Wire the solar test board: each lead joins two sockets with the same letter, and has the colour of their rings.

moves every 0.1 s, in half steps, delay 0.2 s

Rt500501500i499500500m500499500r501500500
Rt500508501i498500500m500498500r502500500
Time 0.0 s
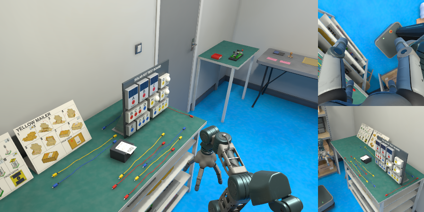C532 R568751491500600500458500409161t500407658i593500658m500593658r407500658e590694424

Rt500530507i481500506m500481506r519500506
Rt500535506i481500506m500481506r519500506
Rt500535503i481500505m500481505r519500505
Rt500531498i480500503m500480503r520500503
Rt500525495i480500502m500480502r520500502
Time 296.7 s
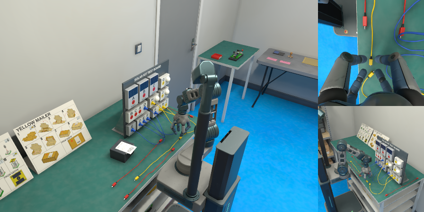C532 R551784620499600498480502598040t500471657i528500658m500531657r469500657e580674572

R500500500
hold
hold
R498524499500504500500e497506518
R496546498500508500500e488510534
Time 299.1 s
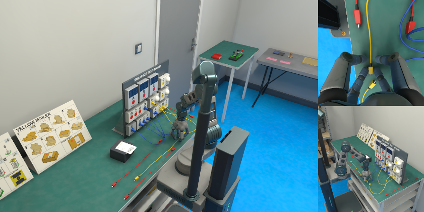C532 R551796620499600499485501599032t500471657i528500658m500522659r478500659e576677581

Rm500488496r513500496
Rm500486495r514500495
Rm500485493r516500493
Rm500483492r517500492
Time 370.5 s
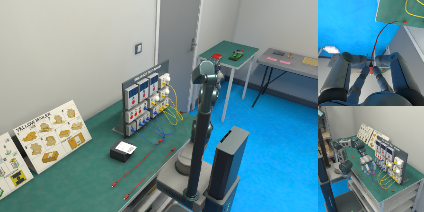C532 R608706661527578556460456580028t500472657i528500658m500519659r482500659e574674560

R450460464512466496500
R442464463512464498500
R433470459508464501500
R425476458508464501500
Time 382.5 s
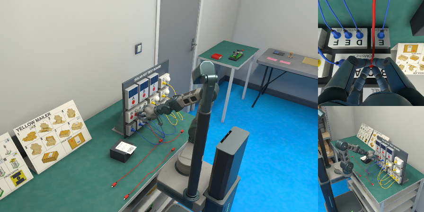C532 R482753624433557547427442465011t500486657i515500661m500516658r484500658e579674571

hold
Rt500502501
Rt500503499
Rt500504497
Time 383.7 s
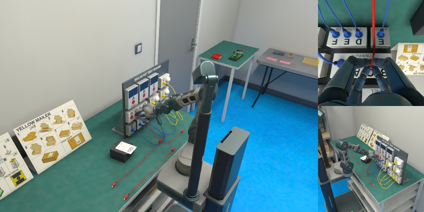C532 R480753625433557547426442465012t500485658i515500661m500516658r484500658e577674571

Rt500505497
Rt500506497
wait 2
R491494507
R497494503
R503496499
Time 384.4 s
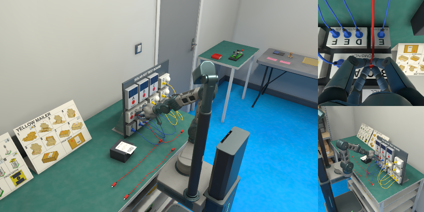C532 R480753625433558547426442465012t500485658i515500661m500516658r484500658e576674572

R509496495e508498490
R509498495t500501500
Rt500502500
hold
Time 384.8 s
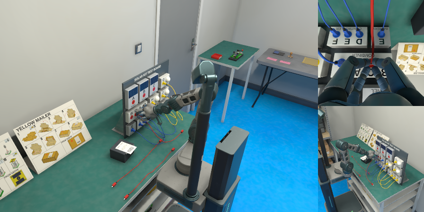C532 R481753625433556547427442465011t500486658i515500661m500516658r484500658e578673571

Rt500503499
Rt500503498
Rt500504497
Rt500489499i508500500m500508499r492500499
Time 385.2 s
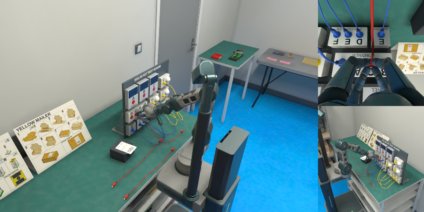C532 R481752625432556548427441465011t500486658i515500661m500516658r484500658e578673570

Rt500489497
Rt500490497i508500500m500508499r492500499
Rt500489500i508500499m500510500r491500500
Rt500494502i508500499m500508501
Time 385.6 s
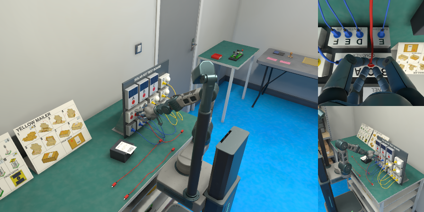C532 R482752625432556548427441465024t500478656i519500661m500521657r479500657e579673570

Rt500498503i507500499m500505501r495500501
Rt500502501i502500498
Ri500500498
Rt500501500r499500500
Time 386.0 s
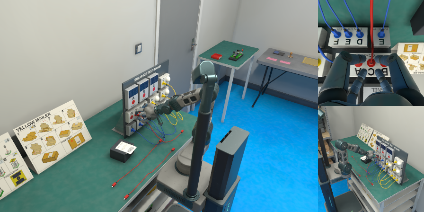C532 R482752625432556548427441465042t500470657i528500660m500530657r471500657e579673570

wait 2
Rt500513501i492500501m500493501r507500501
hold
Rt500512500i492500501m500493501r508500501
Rt500505499i492500500m500491499r510500499
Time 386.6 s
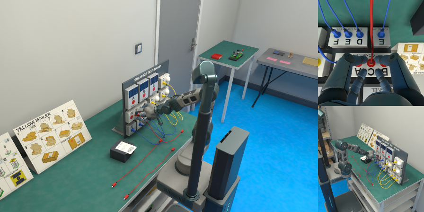C532 R482752625432556548427442465030t500478659i525500659m500527658r473500658e579673570

Ri492500500m500492499
Rt500503498i491500498
Rt500503498i491500498
Rt500504498i488500496
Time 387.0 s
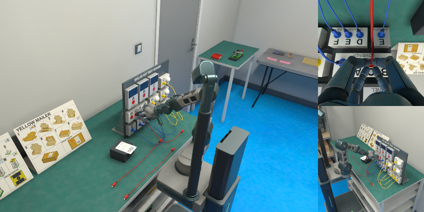C532 R482753625432556548427442465014t500485658i516500659m500518658r483500658e579673570

Rt500504498i488500495
Rt500505498i485500493
Ri484500491
Ri483500491
hold
R497500501
R497502501
R495502502
R494502504
R492500503t500499500i495500497
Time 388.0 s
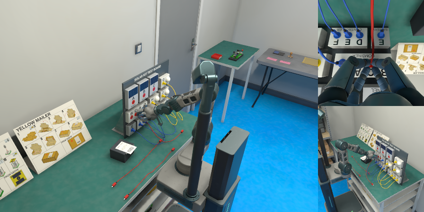C532 R482753624432556548427442465011t500487657i513500659m500516657r484500658e578673570

R491500505t500499501i492500496
Ri489500494
R492500503t500501500i485500492
Rt500504499i483500491
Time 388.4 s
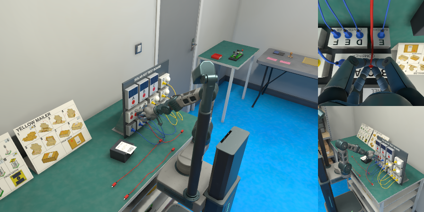C532 R481753625433556548427442465013t500485658i514500659m500516657r484500658e578673570

Rt500506498
hold
R492498503
R490498504
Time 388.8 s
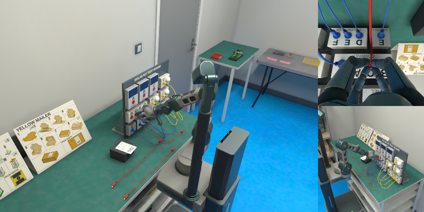C532 R481753625433557548427442465013t500485659i512500658m500516657r484500658e577673571

R485496505
R482496508t500503498i496500499
R478496510t500505496i494500498
R480498511t500507495i492500497
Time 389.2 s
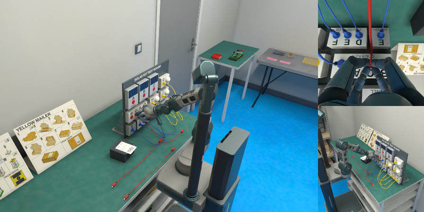C532 R480753625433557548426442465013t500484659i512500658m500516657r484500658e577673571

Rt500510494i490500496
Rt500513494i488500496
Rt500516494
hold
hold
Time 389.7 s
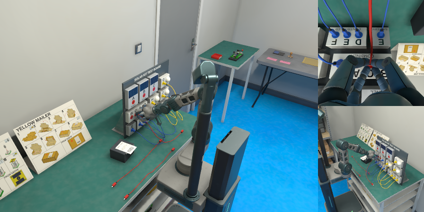C532 R480753625433557547426442465014t500483657i512500658m500516657r484500658e576673571

Rt500503499i497500498
Rt500505497i495500496
R488496508t500507496
R497494503t500510495i491500495e502502490
R505494498t500513494i488500494
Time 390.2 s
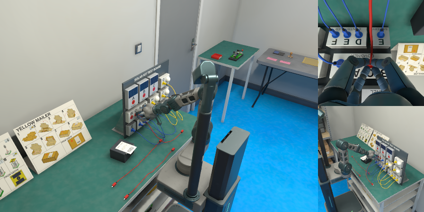C532 R480753625433557547426442465014t500483659i513500659m500516657r484500658e576673571

R511494494t500515493i487500494
R509500495
hold
Rt500502499i494500498
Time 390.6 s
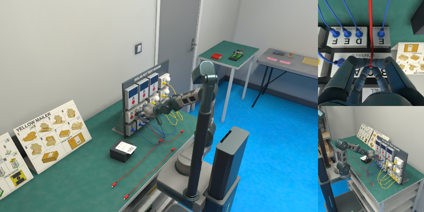C532 R480753625432556548427442465012t500485658i513500658m500516657r484500658e577673569

Ri491500497
Rt500504498i488500495
R506500496t500507497i485500493
Rt500509496i483500491
